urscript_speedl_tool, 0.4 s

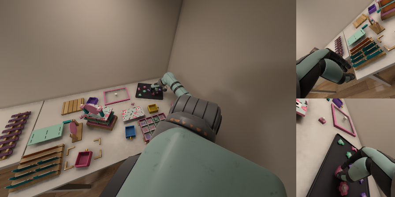R 77 601 603, 0 100 0, -93 0 36, 4, tips 13 26 105, 13 49 106, 6 37 54. L -466 442 -77, 0 100 0, 59 0 -80, 14, tips 13 -26 105, 17 -52 106, 3 -52 106. Base. Head -59 46. Camera 637, 4 75 66, 100 -5 0

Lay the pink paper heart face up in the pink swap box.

speedl(in_tool([0.001, 0.000, -0.046, 0.00, 0.00, 0.00]), a=5) # right
rq_move(255) # right
set_thumb([0.000, -0.004, 0.001]) # right
set_index([0.000, 0.004, 0.001]) # right
set_middle([0.000, 0.000, 0.005]) # right
speedl(in_tool([0.000, 0.000, 0.000, 0.00, 0.00, 0.00]), a=5) # left
rq_move(210) # left
set_thumb([0.000, 0.000, 0.000]) # left
set_index([0.000, 0.000, 0.000]) # left
set_middle([0.000, 0.000, 0.000]) # left
set_base([0.000, 0.000, 0.000])
set_head([0.00, 0.00])
